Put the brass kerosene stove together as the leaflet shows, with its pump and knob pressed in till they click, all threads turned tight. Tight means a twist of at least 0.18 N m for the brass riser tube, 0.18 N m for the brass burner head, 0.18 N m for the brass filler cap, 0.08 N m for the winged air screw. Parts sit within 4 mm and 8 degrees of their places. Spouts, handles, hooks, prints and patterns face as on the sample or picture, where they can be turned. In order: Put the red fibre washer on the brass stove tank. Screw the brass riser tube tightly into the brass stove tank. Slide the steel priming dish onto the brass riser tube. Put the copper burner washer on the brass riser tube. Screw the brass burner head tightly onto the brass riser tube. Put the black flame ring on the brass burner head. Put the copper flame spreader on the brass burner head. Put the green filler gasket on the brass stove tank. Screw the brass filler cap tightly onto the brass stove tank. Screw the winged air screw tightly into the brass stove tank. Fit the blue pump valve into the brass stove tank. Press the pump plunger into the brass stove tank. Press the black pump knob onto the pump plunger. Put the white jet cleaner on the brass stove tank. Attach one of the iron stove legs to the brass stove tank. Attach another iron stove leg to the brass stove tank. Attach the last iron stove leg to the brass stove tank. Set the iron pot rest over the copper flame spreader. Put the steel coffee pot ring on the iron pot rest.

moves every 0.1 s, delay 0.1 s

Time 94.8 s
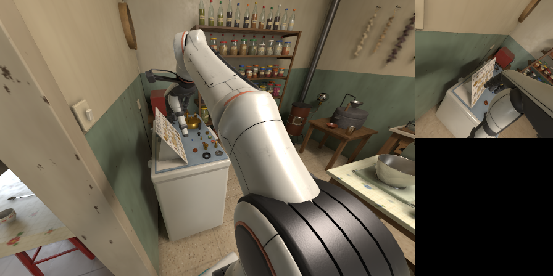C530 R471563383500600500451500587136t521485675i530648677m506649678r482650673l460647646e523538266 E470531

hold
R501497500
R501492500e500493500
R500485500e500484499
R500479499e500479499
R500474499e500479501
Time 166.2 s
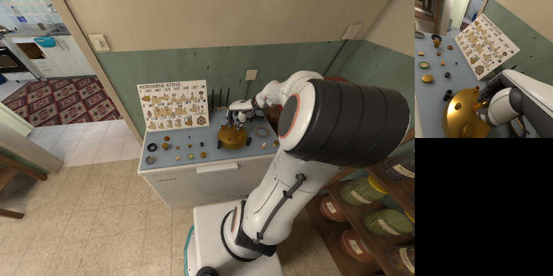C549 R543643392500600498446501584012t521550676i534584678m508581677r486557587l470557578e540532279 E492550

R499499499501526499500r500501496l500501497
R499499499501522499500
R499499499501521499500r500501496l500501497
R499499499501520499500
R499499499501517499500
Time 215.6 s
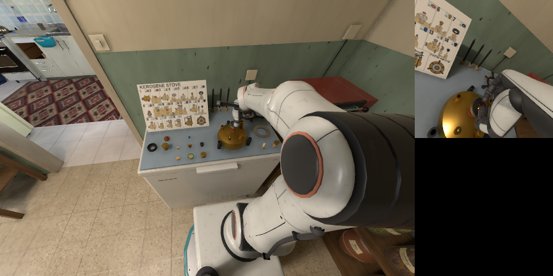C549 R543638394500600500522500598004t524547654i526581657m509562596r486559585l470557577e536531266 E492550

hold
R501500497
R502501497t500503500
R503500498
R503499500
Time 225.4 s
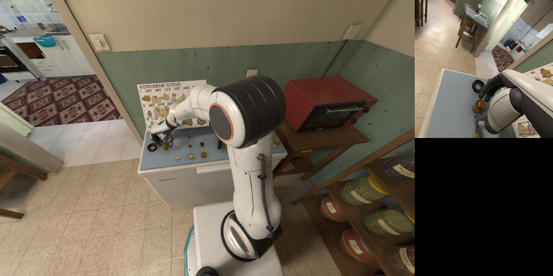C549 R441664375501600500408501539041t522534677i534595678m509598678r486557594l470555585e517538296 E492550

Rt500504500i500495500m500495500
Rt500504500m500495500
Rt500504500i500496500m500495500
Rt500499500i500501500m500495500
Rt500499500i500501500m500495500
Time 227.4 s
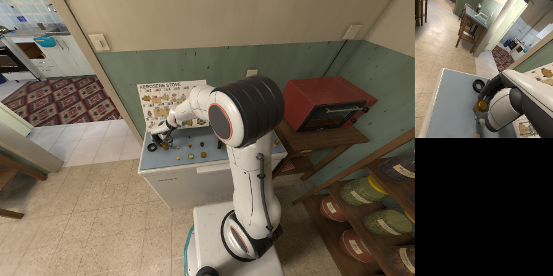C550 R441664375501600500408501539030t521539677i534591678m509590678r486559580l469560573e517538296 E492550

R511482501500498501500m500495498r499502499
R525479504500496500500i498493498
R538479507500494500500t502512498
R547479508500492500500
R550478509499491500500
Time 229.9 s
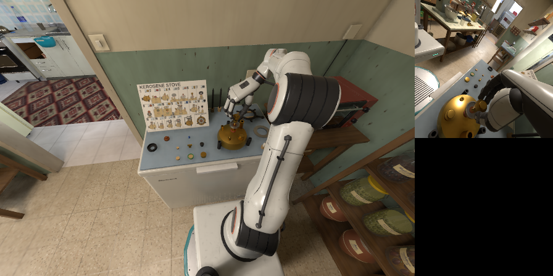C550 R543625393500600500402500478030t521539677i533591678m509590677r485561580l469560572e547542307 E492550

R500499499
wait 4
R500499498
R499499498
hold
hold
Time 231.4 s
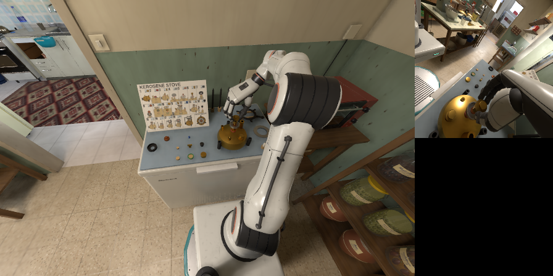C550 R542627392500600500402500478030t521539677i533591678m509590677r485561580l469560572e547542306 E492550

R500505499
R500505498
R500505498
R500504499
R500499499
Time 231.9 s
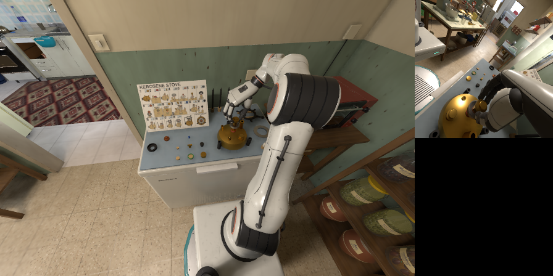C550 R542629392500600500402500478030t521539677i533591678m509590677r485561580l469560572e547542307 E492550

hold
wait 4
R500499498500505500500
R500499498500512499500t502515496i499492498m500494498
R500499498500524499500t503516496
R500499498501536500500i499491498
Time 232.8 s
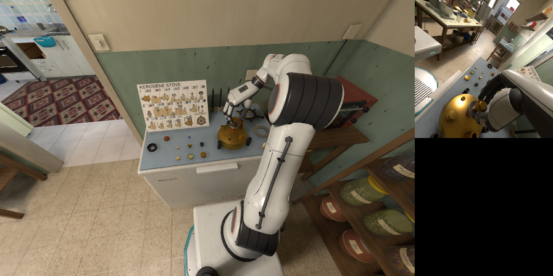C550 R542629392501600499400501491030t520539676i533591678m509590677r485561580l469560572e547540302 E492550

R500499498501543500500
R499499498501544500500
R499499498502543500500
R499499497502542500500
R499499497502539499500
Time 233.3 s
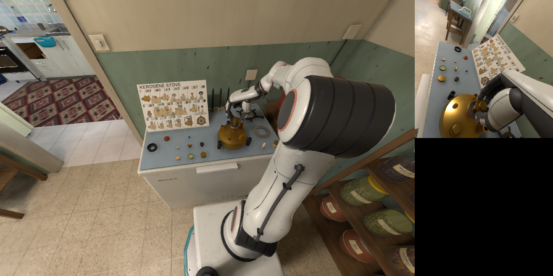C550 R542629392500600499423501564029t520539676i534590678m509590677r485561580l469560572e540532280 E492550

R499499497501534499500
R499499498501530499500
R499499498501526499500
R498499497501523499500
R498500498501522499500
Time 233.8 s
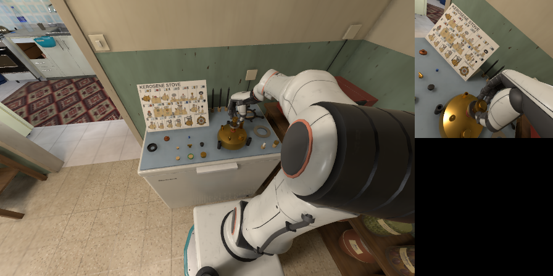C550 R542629392500600499472501596029t520540676i534591678m509590678r485561580l469560572e536531265 E492550

R499500498500521500500t505516496
R499499498500520500500
R498500498500519499500
R498500498500519499500
R498500498500519499500
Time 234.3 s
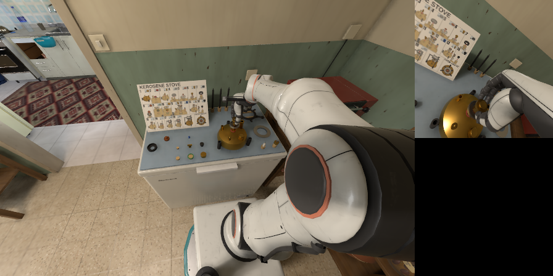C549 R542629392500600500509500600029t520540676i534591678m509590678r485561580l469560572e535531260 E492550

R498500499499521499500
R498500499499522500500
R498499499500523500500
R498499499500524499500
R498499499499530499500
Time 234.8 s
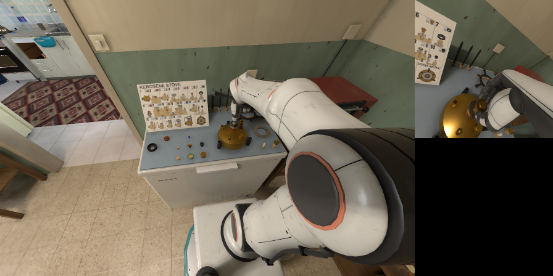C549 R542629392499600501547500588029t521540676i534591678m509591678r485561580l469560572e536531262 E492550

R498499500499536499500
R498499500499540499500
R498499500499542500500
R498499501499543500500
R498499501499543500500
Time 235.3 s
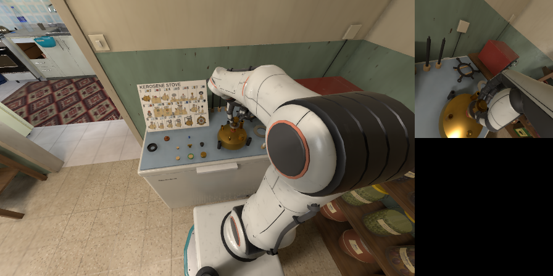C549 R542629392500600501593500536029t521541676i534592678m509590678r485561580l469560572e532532281 E492550

R499499501499543500500
R499499501499542500500
R499499501499542500500
R500499501499543500500
R500499501499544501500t504514496i498489496m500492497
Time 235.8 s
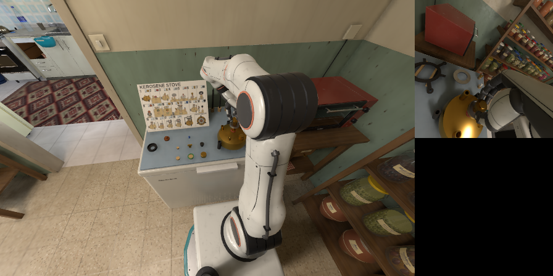C550 R542629392501600501591499458029t521540676i534592678m509590678r485561580l469560572e529540304 E492550

R500499501499542501500
R500499500500531501500
R500498500500518501500
R500498500500508501500
hold
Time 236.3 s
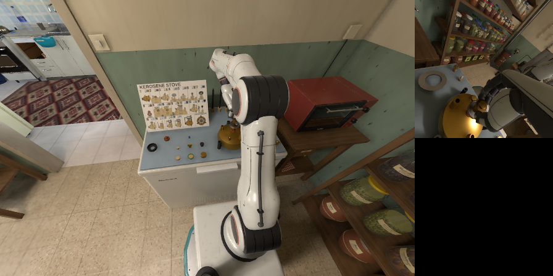C550 R542629392501600500554499416029t523540676i534592678m509590677r485561580l469560572e530547316 E492550

hold
R501498501501499500500t501508499i499494499m500496499
R502498502501498500500t500501500i500499500m500499500
R502498502501496500500t500499500i500501500m500501500
R502498502501491500500t500498500i500501500m500501500
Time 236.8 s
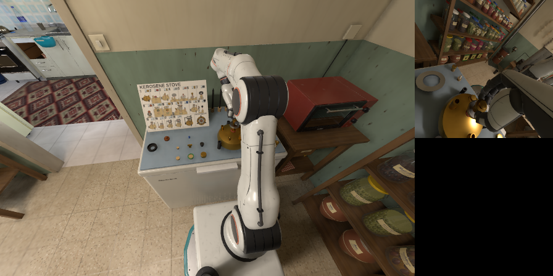C549 R542629392501600500555500416031t522540677i534593678m509591678r485561580l469560572e531547316 E492550

R501498501500474500500t501498499i500502499m500501499
R501499500500457500500t501497500i500502500m500501499
R500498499501449500500t500492500i500508500m500509499r500499502l500499502
R500498499501447500500t499494500m500510499r500499505l501497507
R500498499501447499500m500509500r500498505l501498505
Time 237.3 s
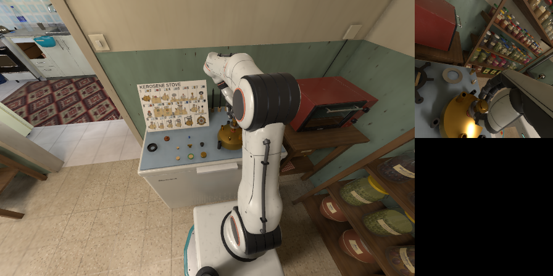C550 R543629393500600500594500467043t523534676i534598678m509598677r485560581l468559573e529537298 E492550

R500498498501448499500m500502501r500498509l501498507
R500498498501449500500t499499501m500499501r500499505l501499506
R500498498502451500500r500501505
R500498498502455500500r500500503
R500498498502460500500r500500503l501500502
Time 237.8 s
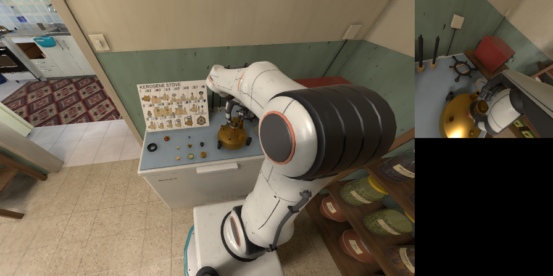C549 R542629393500600499582500558050t522531677i534602678m509602678r486559590l469556583e535531271 E492550

R500499499501464501500r500499502
R501498499501471501500r500499502
R502498500502477500500
R501498500502479500500
R501499499501480501500
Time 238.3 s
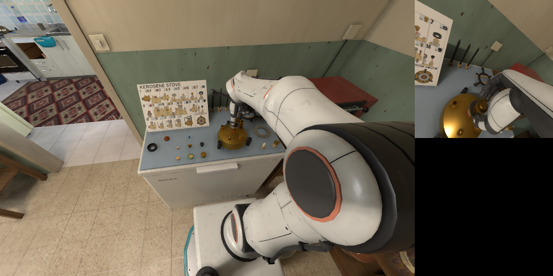C549 R542629393501600500537500593050t522531677i534602678m509602678r486557593l470556585e536531262 E492550

R501499499500480501500
R501499500501480500500
R501498501501480500500
R501498500500481501500
R500499500500481501500
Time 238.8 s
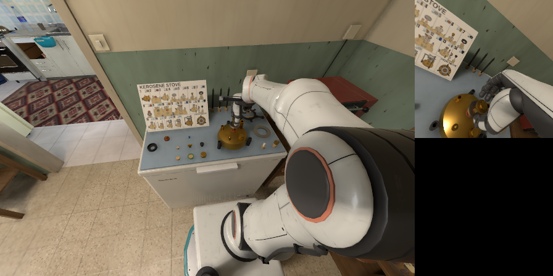C549 R542629393501600500501500600050t522531677i534602678m509602678r486557594l470556585e535531262 E492550

R500500500500480501500
R501499500500479501500
R501498500500477501500
R500499500501476501500
R500499500501476501500
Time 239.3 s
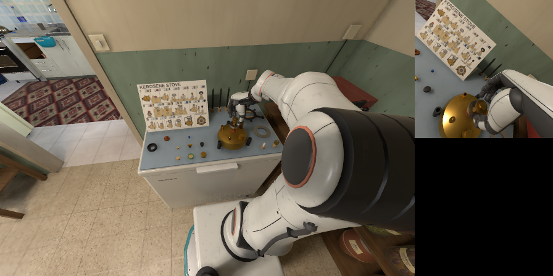C549 R542629392501600500462500592050t522531677i534602678m509602678r486557594l470556585e537531269 E492550

R501500500500471501500
R501500500499466500500
R501500500499462500500
R501500500498457501500
R501500500498453501500
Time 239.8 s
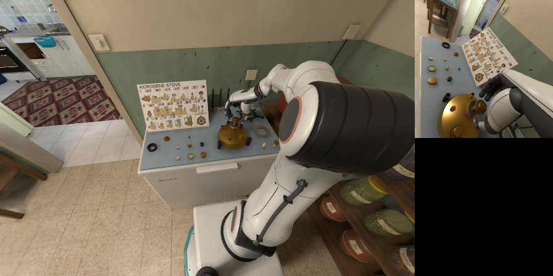C549 R542629392502600502415501553050t522531677i534602678m509602678r486557594l470556585e543534287 E492550

R501500500498451500500
R500500500498452500500
R500500500498463500500
R500500500498478500500
R500500498498489500500
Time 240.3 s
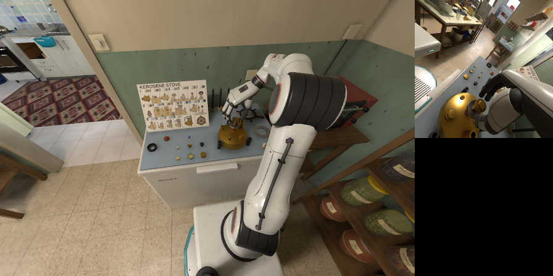C550 R542629392501600502403501476050t522531677i534602678m509602678r486557594l470556585e547542307 E492550

hold
hold
R500499499
Rt500503500i500498500m500498500
R500499498499501500500t500506500i500495500m500495500
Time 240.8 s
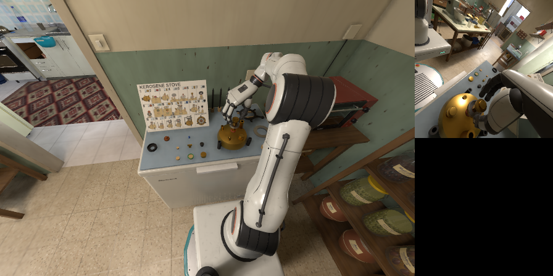C550 R542629392501600500405501470050t522531677i534602678m509602678r486557594l470556585e547543309 E492550

R501500497499502499500t500506500i500495500m500495500
R501500497t500506500i500495500m500495500
R500499498500501500500t500505500i500495500m500495500
R500499499500501500500t500505500i500495500m500495500
R500499499500501500500t500501500i500495500m500495500
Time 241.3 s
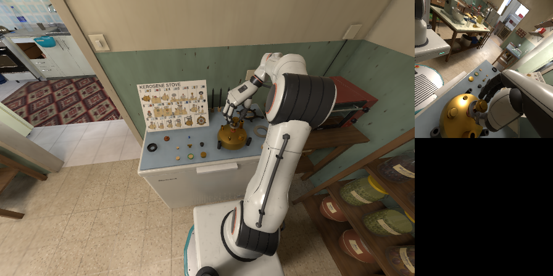C550 R543629392501600499404501473035t522539677i534594678m509594678r486557594l470556585e547543308 E492550

R500499498500503500500i500498500m500495500
R500500499500507500500t500507498i499498499m500498499r500500499l500500499
R501500499500519500500t501514497i499496499m500496498r500500496l500500496
R501499498501534500500t501519495i499493498m500494497l501500496
R500499498501542500500r500500496l501501496
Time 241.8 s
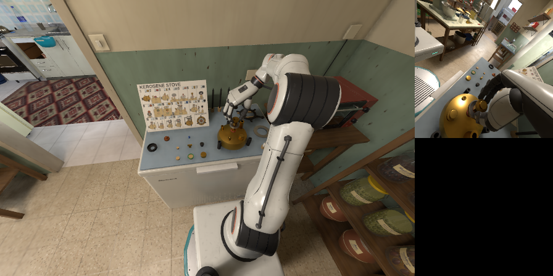C550 R543630392501600498400501494031t521541677i534592678m509592678r486557591l470556582e547539301 E492550

R499499498501544500500t502517496i499491498m500492497r500500496l501501496
R500499498502544499500r500501496
R499499498502544499500r500501496l500501497
R499499498502540499500r500501496l500501497
R500499498502537499500
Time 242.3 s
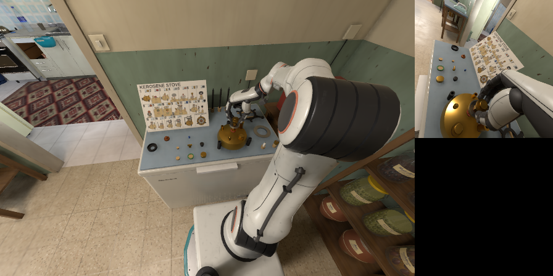C549 R543630392501600497427502569030t520541677i534591678m509592678r486558585l470558577e540532279 E492550

R500499498502533499500t504517495r500501496l500501497
R500499499502528499500
R500499499501524499500r499501497l500501497
R500499499501523499500
R500499499501522498500r499502499
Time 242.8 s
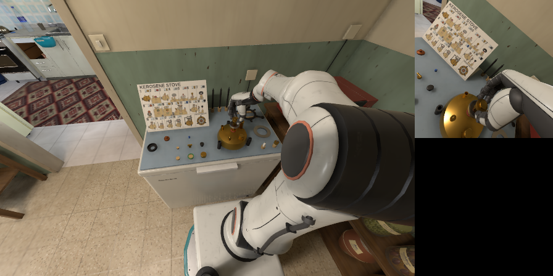C549 R543629392500600499474501597030t522541676i534592678m509592678r486559580l469559573e536531265 E492550

R500499498500521498500
R500499499500520499500
R500500499500520499500
R500499499500520499500
R500499499500520499500
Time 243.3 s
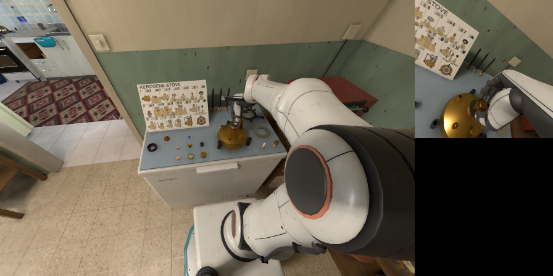C549 R542629392500600500513500599030t522541676i534592678m509592678r485560580l469559572e535531261 E492550

R500499499500520499500
R500499499500521499500
R500499500499522499500
R500499500499527499500
R500499500499533499500
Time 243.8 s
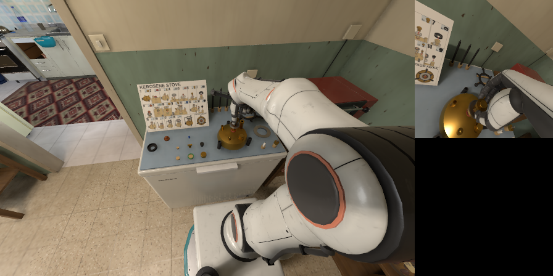C549 R542629392499600500551500586030t522541676i534592678m509592678r485560580l469559572e536531264 E492550

R500499500499537499500
R500499500499540499500
R501499500499543499500
R501499500499544499500
R501499500499538499500
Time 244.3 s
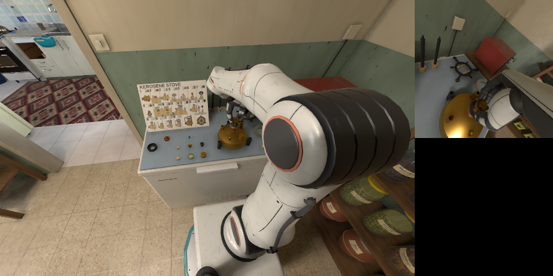C549 R542629392500600501596500529030t523541677i534592678m509591678r485560580l469559572e532533283 E492550

R501499500498525500500
R501499500498517500500
R501499499499514500500
R501499499499514500500
R501499499499515500500
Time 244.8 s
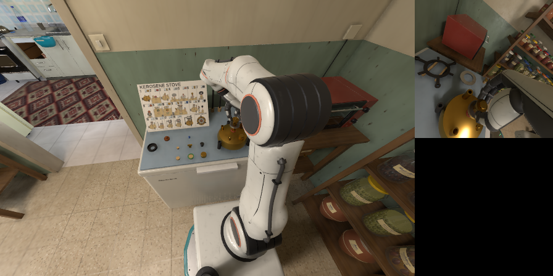C550 R542629392501600500599499487030t522541676i534591678m509591678r485560580l469559572e529536295 E492550

R501499499499521500500
R502498499500532501500
R502499499500541501500
R502499499499544500500
R501499500499537500500
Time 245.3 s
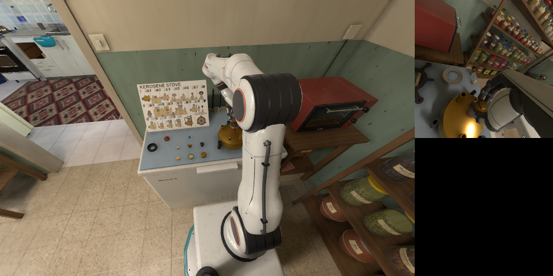C550 R542629392502600500577499436030t522540677i534591678m509591678r485560580l469559572e529544311 E492550

R501499499499524501500
R502498499500513501500
hold
hold
R502498498500499502500t502513497i498494498m500495498r500501499
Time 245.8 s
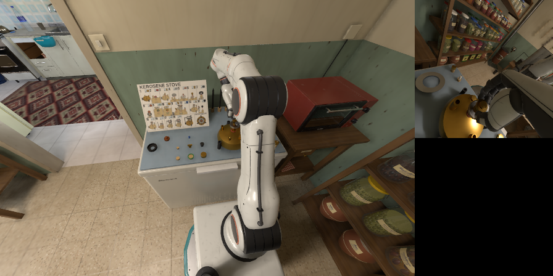C550 R543629392502600500553498415030t521540676i534591678m509591678r485560580l469559572e531547316 E492550

R502498498500498503500t501504499i499498499m500498499r500500499
R502498498500495502500t500499500i500501500m500501500r500499500
R502498498500490501500t500499500i501502500m500502500r500499500
R501498498500474501500t500499500i501503500m500503500
R500499498500458501500t500499499i500503500m500503500r500501500
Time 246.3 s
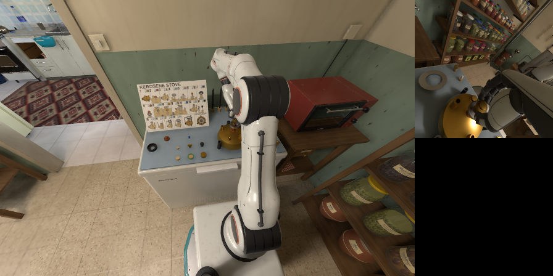C550 R543629392500600500563500423034t522537677i534592678m509593678r486560580l469559572e530544312 E492550

R499499498501450500500t500496499i500506500m500506500r500500502l500499502
R500499498501448500500t499493499i499508500m500508500r500499505
R500498498501448500500t499493500l500499506
R500499499501448500500t500497500r500498509l502496506
R499499498502449500500l501498508
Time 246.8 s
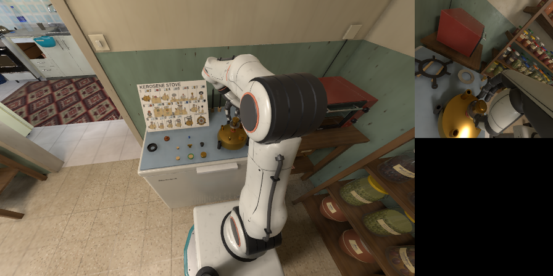C549 R543629392499600499600501505051t521530676i534601678m509602678r486559584l468558576e532533286 E492550

R500499498502450501500r500500505l501499505
R500498498502455501500r500500503l500501504
R500498498502460501500r500500503
R500499498502464501500l501500502
R501499499502471500500l501499501
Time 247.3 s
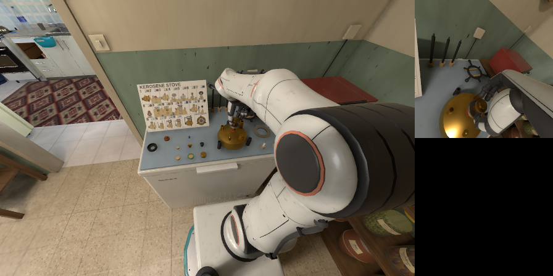C549 R542629392499600499562502578051t521530676i534602678m509602678r486558593l469556584e536531265 E492550

R501499499501477500500
R501499499501479501500
R501499499501479501500
R501499500501480501500
R501499500501481501500
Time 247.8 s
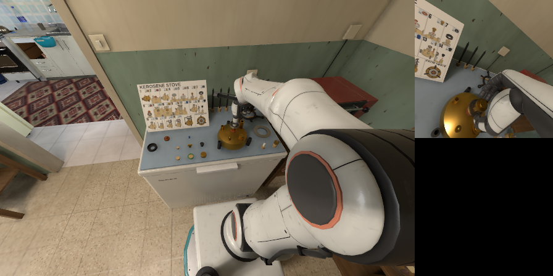C549 R542629392500600499523501597051t521530676i534602678m509602678r486558593l470555585e535531261 E492550

R501499500501480501500
R500499500501480501500
R500499500500481501500
R501499500500481501500
R501499500500479501500
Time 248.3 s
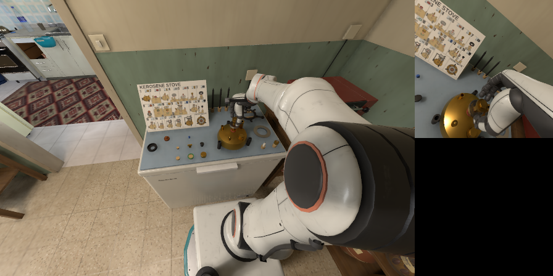C549 R542629392500600499487501599051t521530676i534602678m509602678r486558593l470555585e535531264 E492550

R500499500501476501500
R500499500501475501500
R501499500500475502500
R501500500499471501500
R501500500500466501500
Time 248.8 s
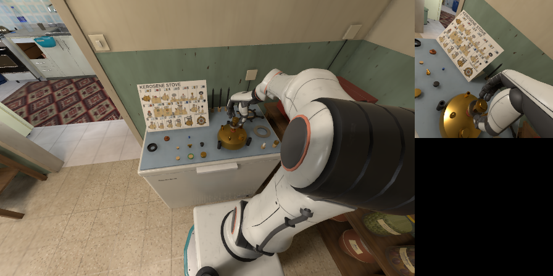C549 R543629392500600500444500583051t521530676i534602678m509602678r486558593l470555585e538531275 E492550

R501500500500462501500
R501500500499457501500
R500501500499453501500
R500501500499451501500
R500500500498452501500
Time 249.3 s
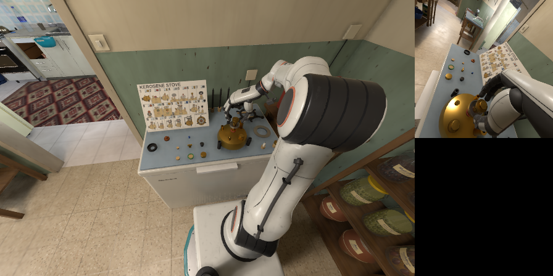C550 R543629391500600501402500518051t521530676i534602678m509602678r486558593l470555585e546537298 E492550

R500500500498464500500
R500500500498478500500
R500500499498489500500
hold
hold
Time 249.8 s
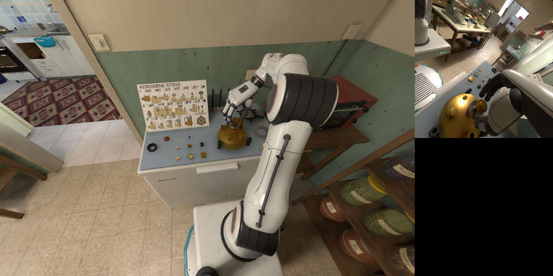C550 R543630392500600500405500469051t521530676i534602678m509602678r486558593l470555585e547543309 E492550

R499499499499501499500i500499500m500499500
R499500499499502499500t500504500i500495500m500495500
R500500499499502499500
Ri500495500m500495500
R500499498500501500500t500503500i500495500m500495500
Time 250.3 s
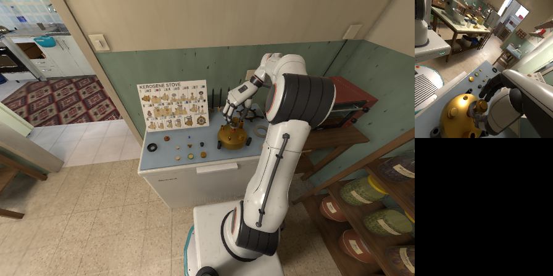C550 R543630392501600499404501472043t521533676i534597678m509598678r486558593l470555585e547543309 E492550

R499499498500502500500i500495500
R500499499500504500500t500503500i500495500m500495500
R500499499501508500500t500503500i500495500m500495500
R501499499501522500500t500503501i500495500m500499500
R501499498501536500500t500503501i500501500m500501500
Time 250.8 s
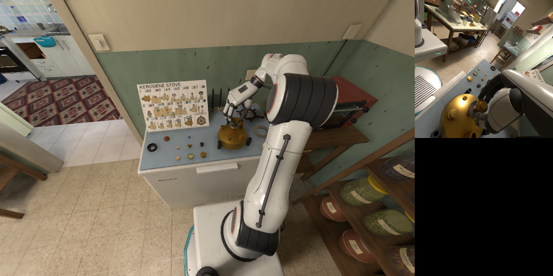C550 R542630392501600499402501482033t522537676i534591678m509592678r486558593l470555585e547541305 E492550

R502499498501543499500t500504501i500501500
R501499499501544499500t500502500
R500499499502544500500t500506498i499494499m500495499r500500499l500500499
R500498498502543499500t501512497i499490498m499492498r500500496l501501497
R501498498502540499500t502517495i498489497m499491497l501501496
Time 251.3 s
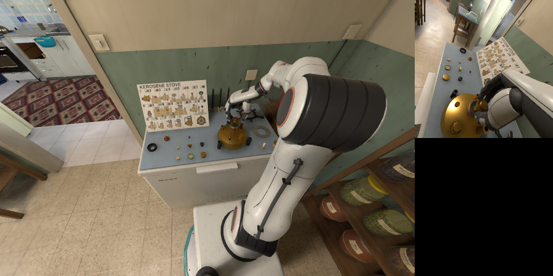C550 R543630392500600497419502558032t521540677i534592679m509593678r486557593l470555584e541533282 E492550

R501498498502536499500i498489497r500500496l501501496
R501498498502532499500i498489497m500491497r500500496l501501496
R500498498502528499500r500500496
R501498498501525498500r500501496l500501497
R501498499501523498500r500501496l500501497
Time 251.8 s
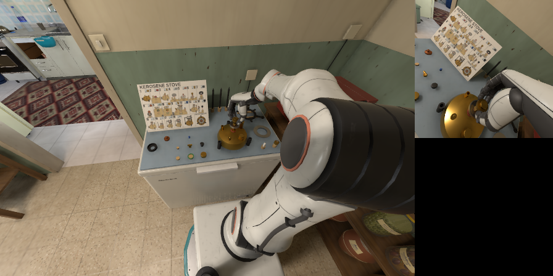C550 R542630392499600498468501595029t521541676i534591679m509592678r486557586l470557578e536531267 E492550

R501498499501522499500
R501498498500521499500r499501496l500501497
R501498498500520499500
R501499498500519499500
R501498498500519498500i498488497r500502498l500501498
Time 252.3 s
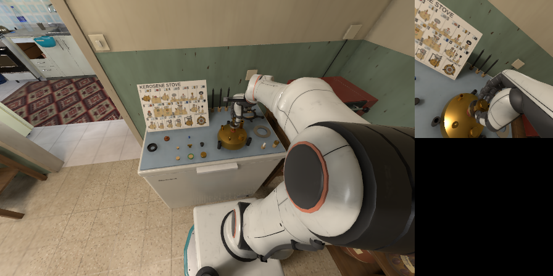C550 R542630392499600499507501600029t521541676i534591679m509592678r486559581l469559574e535531261 E492550

R501498498500520498500
R501498498500522499500
R501498499499522499500
R501498499499520499500
R501498499499517499500
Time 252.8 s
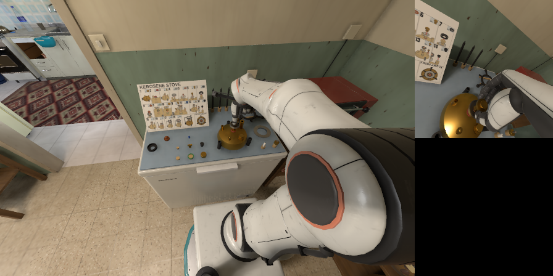C550 R542630392499600500544501590029t522541676i535591679m509592678r486560580l469560572e536531262 E492550

R502498498500514499500
R501498498500513499500
R501498499499512499500
R501498499499512499500
R501498499499512499500
